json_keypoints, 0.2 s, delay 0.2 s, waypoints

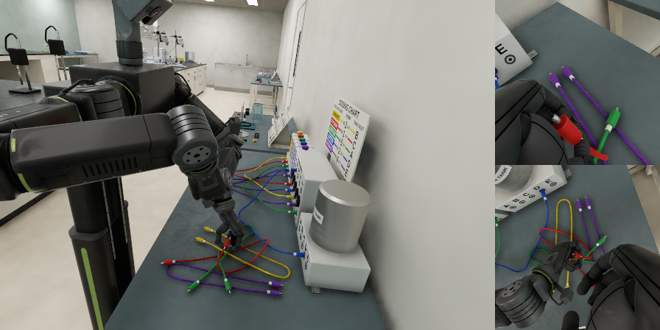R 328 -247 367, -25 92 -32, 42 -19 -89, 11, tips 15 23 90, 14 56 92, 5 37 62, -8 34 55, -18 33 50. L 361 -170 91, -29 -27 -92, -95 21 24, 0, tips 15 -29 91, 16 -43 92, 6 -38 53, -9 -36 47, -18 -35 43. Base. Camera 415 -748 628, -2 91 -41, 99 6 9
{"right": {"points": [357.5, -356.6, 404.5, 321.2, -243.7, 380.2, 334.2, -249.7, 352.9], "thumb": [14.6, 22.8, 90.1], "index": [14.4, 56.1, 91.5], "middle": [5.3, 36.5, 62.3], "ring": [-8.3, 33.7, 55.2], "little": [-17.9, 32.6, 50.2]}, "left": {"points": [396.0, -136.9, 201.0, 351.9, -167.5, 93.2, 370.9, -171.6, 88.5], "thumb": [15.0, -29.2, 90.6], "index": [16.0, -43.1, 91.7], "middle": [5.5, -37.7, 52.5], "ring": [-8.9, -36.5, 46.5], "little": [-18.5, -34.9, 42.6]}, "base": [0.0, 0.0, 0.000]}

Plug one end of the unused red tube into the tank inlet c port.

{"right": {"points": [357.6, -356.7, 404.7, 321.5, -243.7, 380.4, 334.6, -249.8, 352.7], "thumb": [14.2, 22.3, 90.8], "index": [14.5, 56.4, 91.6], "middle": [5.3, 37.1, 62.9], "ring": [-8.4, 33.4, 55.4], "little": [-17.1, 32.5, 50.1]}, "left": {"points": [422.0, -105.3, 197.3, 378.9, -149.8, 94.1, 397.8, -147.6, 87.2], "thumb": [15.1, -36.2, 87.4], "index": [17.3, -36.4, 87.7], "ring": [-9.1, -36.7, 46.2], "little": [-17.9, -34.1, 43.4]}, "base": [-0.7, 0.0, 0.000]}
